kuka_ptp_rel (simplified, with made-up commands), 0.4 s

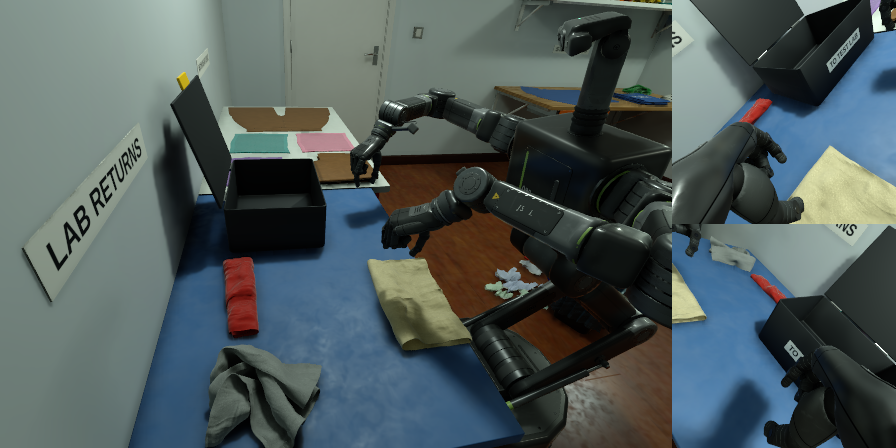R joints 112 78 -99 120 87 -50 20, 473 -273 123, 3 13 -99, 90 43 8, 28, tips 15 17 124, 15 77 125, 6 43 74, -10 40 66, -22 39 60. L joints 110 46 -98 121 64 -56 61, 486 72 123, 3 -13 -99, -89 44 -9, 28, tips 15 -17 124, 15 -77 125, 7 -44 75, -10 -40 66, -21 -39 60. Torso joints 188. Base. Camera 772 659 577, -19 -82 -53, -98 19 5

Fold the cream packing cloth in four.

R: PTP_REL {A1 -2.41, A2 -11.50, A3 1.78, A4 -2.39, A5 1.88, A6 0.28, A7 -2.45}
R: GRIP(31.7)
R: SET_thumb({thumb_x -0.1, thumb_y -1.7, thumb_z 0.0})
R: SET_index({index_x 0.0, index_y 1.9, index_z 0.0})
L: PTP_REL {A1 -0.48, A2 4.27, A3 -0.25, A4 0.14, A5 10.35, A6 5.06, A7 -18.33}
L: GRIP(32.1)
L: SET_thumb({thumb_x -0.1, thumb_y 1.8, thumb_z 0.0})
L: SET_index({index_x 0.0, index_y -1.9, index_z 0.0})
